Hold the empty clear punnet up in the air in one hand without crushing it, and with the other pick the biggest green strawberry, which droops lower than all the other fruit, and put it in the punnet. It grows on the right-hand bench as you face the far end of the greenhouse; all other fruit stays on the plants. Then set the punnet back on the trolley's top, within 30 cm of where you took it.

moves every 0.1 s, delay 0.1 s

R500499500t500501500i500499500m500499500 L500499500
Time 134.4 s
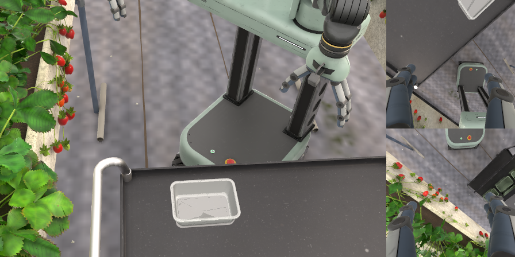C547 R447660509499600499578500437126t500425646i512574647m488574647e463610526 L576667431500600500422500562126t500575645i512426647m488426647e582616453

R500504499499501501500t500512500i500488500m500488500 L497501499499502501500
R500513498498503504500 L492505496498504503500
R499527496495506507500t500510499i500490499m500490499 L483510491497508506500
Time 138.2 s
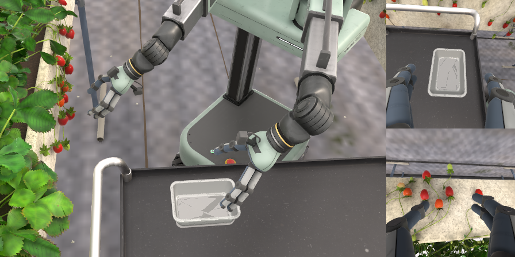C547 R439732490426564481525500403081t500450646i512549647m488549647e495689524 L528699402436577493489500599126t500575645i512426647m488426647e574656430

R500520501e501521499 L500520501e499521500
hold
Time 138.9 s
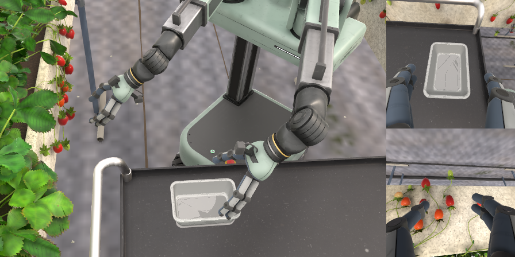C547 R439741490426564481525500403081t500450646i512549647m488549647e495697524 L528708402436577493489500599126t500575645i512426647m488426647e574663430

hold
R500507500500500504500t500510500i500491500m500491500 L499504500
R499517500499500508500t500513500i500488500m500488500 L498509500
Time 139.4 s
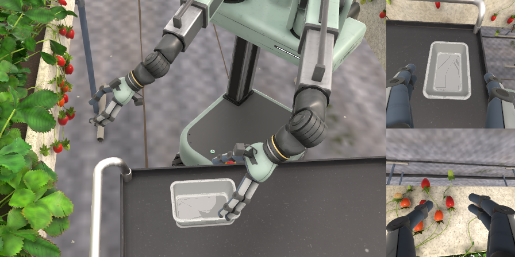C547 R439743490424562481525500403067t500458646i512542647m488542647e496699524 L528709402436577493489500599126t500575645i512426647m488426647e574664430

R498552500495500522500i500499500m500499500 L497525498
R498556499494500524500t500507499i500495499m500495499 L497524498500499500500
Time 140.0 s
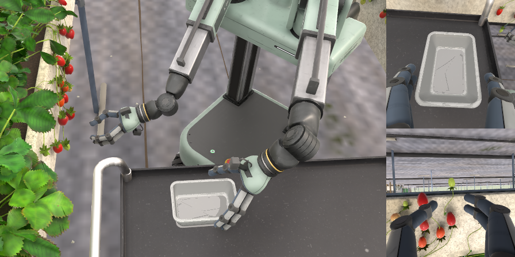C547 R437767490407528478524501403047t500468645i512532646m488532646e502734524 L527720401436577493489500599126t500575645i512426647m488426647e573673430

R500521500497499510500 L499508499
hold
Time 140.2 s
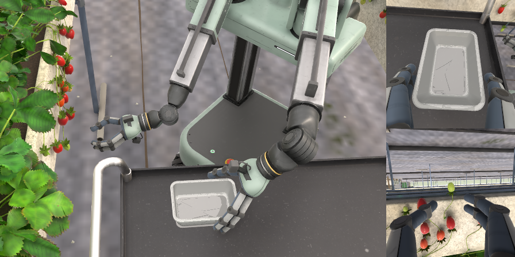C547 R437771490405522477524501403050t500466645i512533647m488533647e503744523 L527722401436577493488500599126t500575645i512426647m488426647e573675429

hold
hold
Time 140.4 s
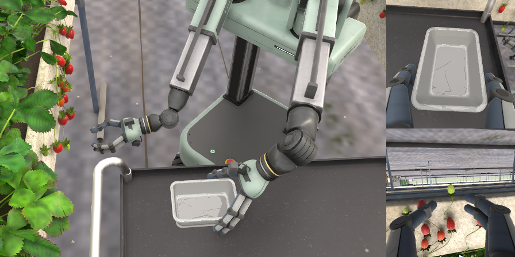C547 R437774490405518476525500403052t500465645i512534646m488534646e503749523 L527723400436577493488500599126t500575645i512426647m488426647e572676429

R499499500
L500499501
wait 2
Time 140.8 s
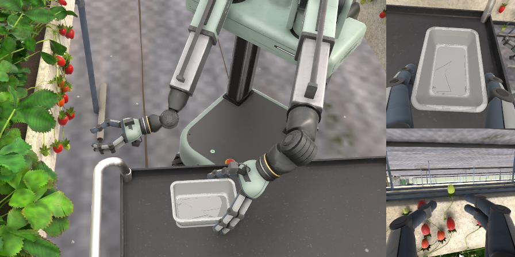C547 R437774490404517476525500403052t500465645i512534646m488534646e503749523 L527723401436577493488500599126t500575645i512426647m488426647e572676429

Rt500505500i500495500m500495500 Lt500495500i500505500m500505500
hold
Rt500501500i500499500m500499500 Lt500495500i500505500m500505500
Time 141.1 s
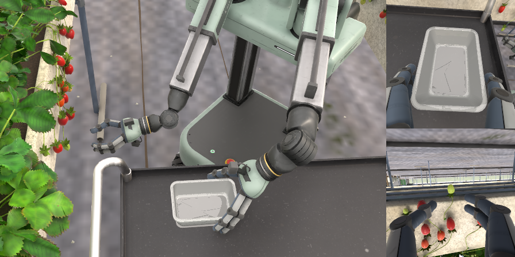C547 R437774490404517476525500403052t500465645i512534646m488534646e503749523 L527723401436577493488500599126t500575645i512426647m488426647e572676429

Rt500504500i500497500m500497500 Lt500496500i500504500m500504500
Rt500501500i500499500m500499500 Lt500496500i500505500m500505500
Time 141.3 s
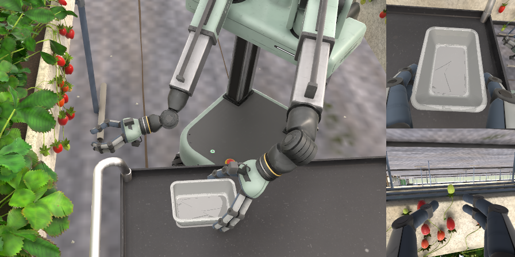C547 R437774490404517476525500403046t500468645i512531647m488531647e503749523 L527723401436577493488500599120t500569646i512432647m488432647e572676429

Rt500504500i500497500m500497500 Li500504500m500504500
Rt500501500i500499500m500499500 Lt500497500i500504500m500504500
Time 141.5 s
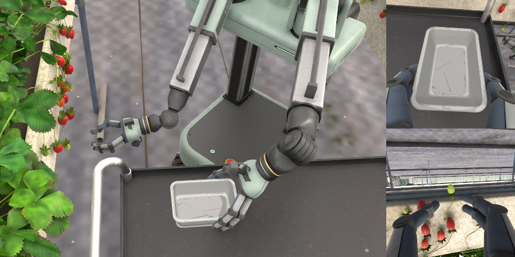C547 R437774490404517476525500403042t500470645i512529647m488529647e503749523 L527723401436577493488500599113t500566646i512436647m488436647e572676429

Rt500499500 Li500504500m500504500
Rt500499500 Lt500497500i500504500m500504500
Lt500497500i500504500m500504500
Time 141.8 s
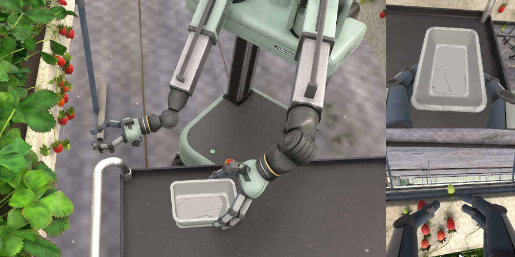C547 R437774490404517476525500403041t500471645i512529646m488529646e503749523 L527723401436577493488500599109t500565646i512438647m488438647e572676429

Lt500497500i500504500m500504500
Lt500497500i500504500m500504500
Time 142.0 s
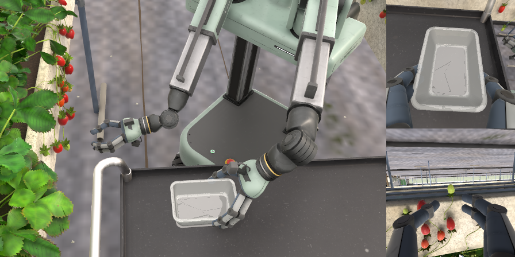C547 R437774490404517476525500403041t500470645i512529646m488529646e503749523 L527723401436577493488500599105t500563646i512440647m488440647e572676429

Lt500497500i500504500m500504500
Lt500501500i500499500m500504500
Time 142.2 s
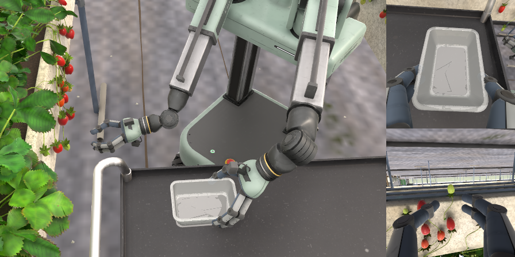C547 R437774490404517476525500403041t500470645i512529646m488529646e503749523 L527723401436577493488500599101t500561646i512442647m488443647e572676429

Li500499500m500504500
Lt500498500i500501500m500501500
Lt500494500i500504500m500501500
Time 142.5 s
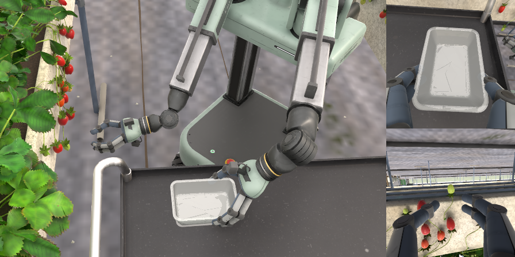C547 R437774490404517476525500403041t500470645i512529646m488529646e503749523 L527723401436577493488500599102t500562646i512442647m488445647e572676429

hold
R496500499 L500494500i500504500m500504500
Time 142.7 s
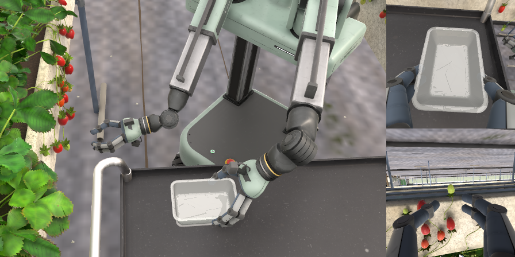C547 R437774490404517476525500403041t500470645i512529646m488529646e503749523 L527723401436577493488500599098t500559646i512443647m488445647e572676429

R490501498 L500486500i500505500
R479503495 L500472504t500497501
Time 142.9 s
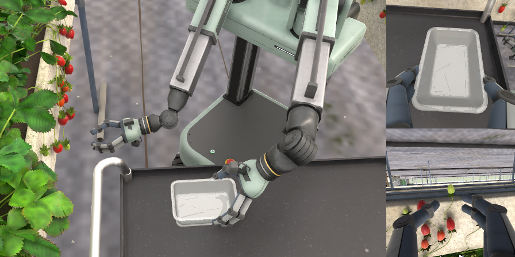C547 R436774489404517476525500403041t500470645i512529646m488529646e503749523 L527722401436577493488500599097t500558645i512444647m488445646e572676429

R468505493 L501458510
R462507491 L502451523
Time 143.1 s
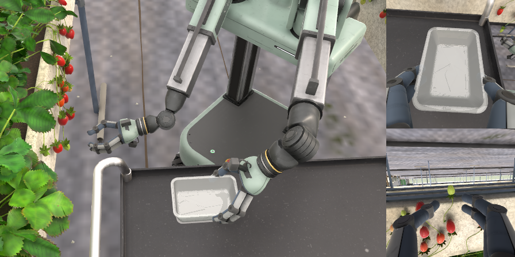C547 R433775489404517476524500403041t500470645i512529646m488529646e501750522 L527718401436577493488500599096t500559646i512444646m488446646e572673429

R461507491500500499500 L503450539
R465506492 L505455551
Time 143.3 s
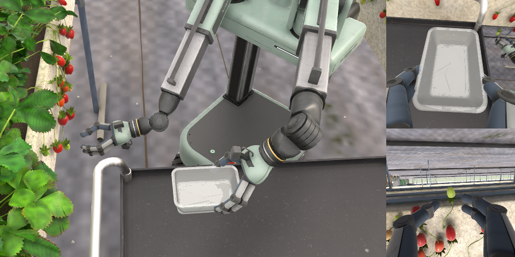C547 R427776487404517476524500403041t500470645i512529646m488529646e496751521 L527711404436577492488500599096t500558646i512445646m488446646e573667432

R470505493 L505460557
R476504494 L505466552
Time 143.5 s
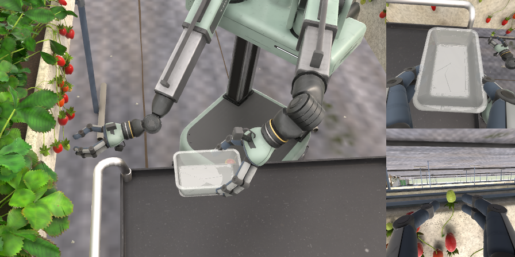C547 R422777486404517476524500403041t500470645i512529646m488529647e491752519 L528704412436577492488500599096t500558646i512445646m488446646e573661438

R480503495 L504474543
R485502497 L503482529
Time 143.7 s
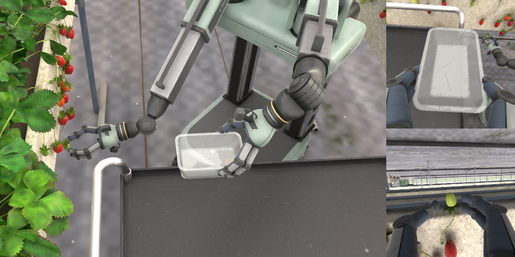C547 R418778485405518476524500403041t500470645i512529646m488529646e487753518 L529698420436577492488500599095t500558646i512445646m488446646e574657447

hold
L501495507
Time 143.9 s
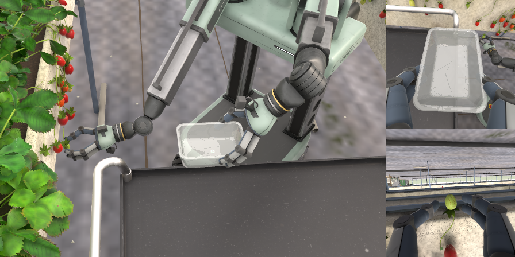C547 R416778484405518476524500403041t500470645i512529646m488529646e485753517 L529696425436577492488500599095t500558646i512445646m488446646e575654452

hold
hold
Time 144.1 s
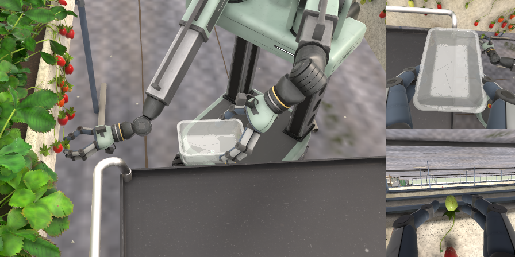C547 R415778484405518476524500403041t500470645i512529646m488529646e484754517 L529695426436577492488500599095t500558646i512445646m488446646e575653454

R500499500 L500499501
hold
Lt500496500i500504501m500504501
hold
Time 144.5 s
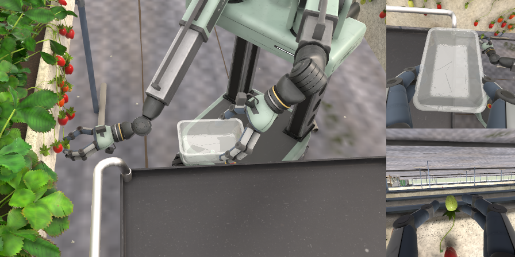C547 R415778484405518476524500403041t500470645i512529646m488529646e484754517 L529695426436577492488500599095t500558646i512445646m488446646e575653454

R500499499
hold
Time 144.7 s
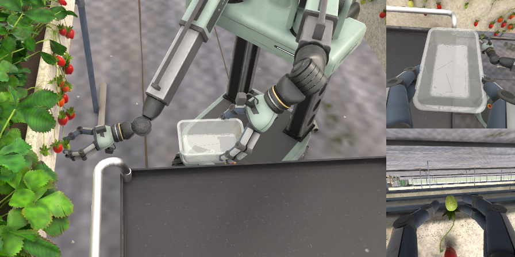C547 R415778484405518476525500403041t500470645i512529646m488529646e484754517 L529695426436577493488500599094t500557646i512445647m488447647e575653454

hold
Rt500505500i500495500m500495500
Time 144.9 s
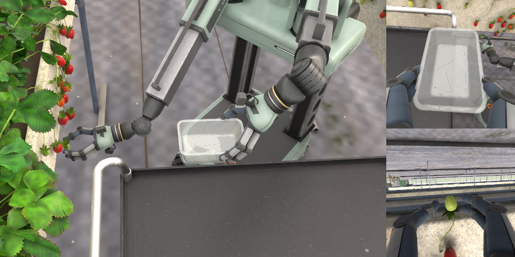C547 R415778484405518476525500403041t500470645i512529646m488529646e484754517 L529695426436577493488500599094t500557646i512445647m488447647e575653454

hold
Rt500505500i500495500m500495500
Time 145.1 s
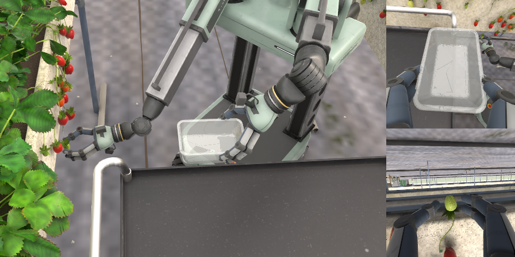C547 R415778484405518476525500403037t500472645i512527647m488527647e484754516 L529695426436577493488500599094t500557646i512445647m488447647e575653454

Rt500505500i500495500m500495500
Rt500505500i500495500m500495500
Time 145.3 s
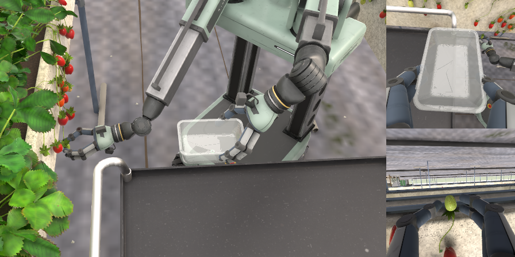C547 R415778484405518476525500403032t500475645i512524646m488524646e484754516 L529695426436577493488500599094t500557646i512445647m488447647e575653454

Rt500505500i500495500m500495500
Rt500505500i500495500m500495500
